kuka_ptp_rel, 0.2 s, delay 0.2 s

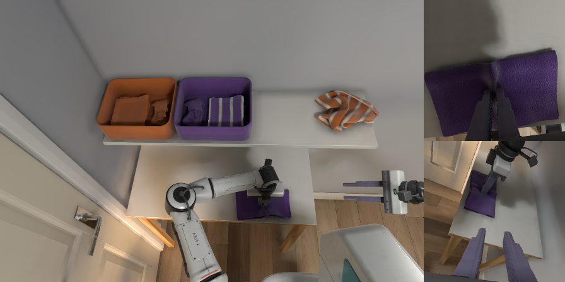R joints 112 74 -114 119 -56 44 -69, 441 -161 955, 25 71 -66, 94 0 34, 31. L joints 92 30 -108 100 -91 73 71, 451 116 783, 1 0 -100, 3 -100 1, 8. Torso joints 298. Base. Camera 61 202 1923, 51 11 -86, 6 -99 -8

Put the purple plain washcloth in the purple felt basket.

L: PTP_REL {A1 2.73, A2 1.29, A3 1.35, A4 3.37, A5 0.19, A6 1.67, A7 -0.31}
L: GRIP(6.3)
